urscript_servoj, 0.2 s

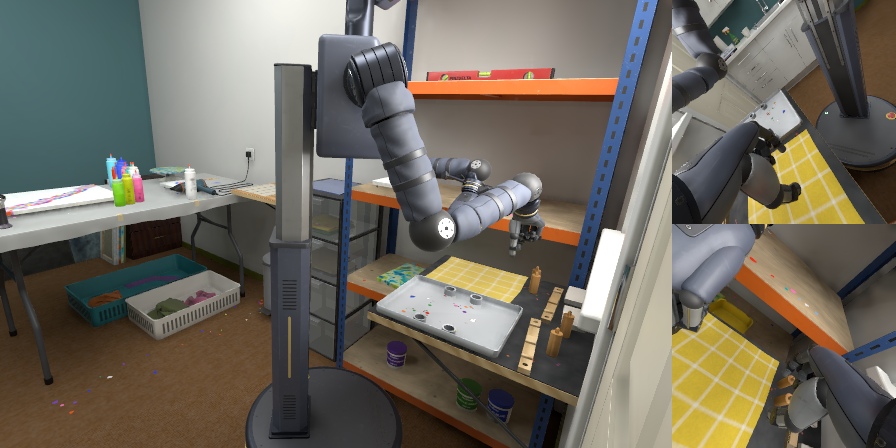R joints 20 13 -28 95 33 -70 -19, 524 -60 126, 1 0 -100, 67 74 1, 32, tips 15 15 125, 15 79 126, 6 44 75, -10 40 66, -22 39 60. L joints 35 26 -54 93 80 -90 -82, 388 62 125, 0 -1 -100, 67 74 -1, 32, tips 15 -15 124, 15 -79 125, 6 -44 74, -10 -40 66, -21 -39 60. Torso joints 831. Base. Camera -49 -1012 482, 6 95 -29, 100 -5 4
servoj([0.3435, 0.2286, -0.4839, 1.6571, 0.5714, -1.2303, -0.3286]) # right
rq_move(170) # right
set_thumb([0.015, 0.015, 0.125]) # right
set_index([0.015, 0.079, 0.126]) # right
set_middle([0.006, 0.044, 0.075]) # right
set_ring([-0.010, 0.040, 0.066]) # right
set_little([-0.022, 0.039, 0.060]) # right
servoj([0.6080, 0.4505, -0.9374, 1.6159, 1.3911, -1.5689, -1.4384]) # left
rq_move(171) # left
set_thumb([0.015, -0.015, 0.124]) # left
set_index([0.015, -0.079, 0.125]) # left
set_middle([0.006, -0.044, 0.074]) # left
set_ring([-0.010, -0.040, 0.066]) # left
set_little([-0.021, -0.039, 0.060]) # left
set_torso([0.831])
set_base([0.000, 0.000, 0.0000])

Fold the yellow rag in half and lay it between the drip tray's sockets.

servoj([0.3407, 0.2281, -0.4850, 1.6535, 0.5702, -1.2260, -0.3294]) # right
set_thumb([0.015, 0.014, 0.125]) # right
set_index([0.015, 0.080, 0.126]) # right
set_ring([-0.010, 0.040, 0.065]) # right
set_little([-0.021, 0.039, 0.060]) # right
servoj([0.6070, 0.4491, -0.9387, 1.6104, 1.3899, -1.5668, -1.4428]) # left
rq_move(169) # left
set_middle([0.006, -0.043, 0.074]) # left
set_base([0.000, 0.000, 0.0003])
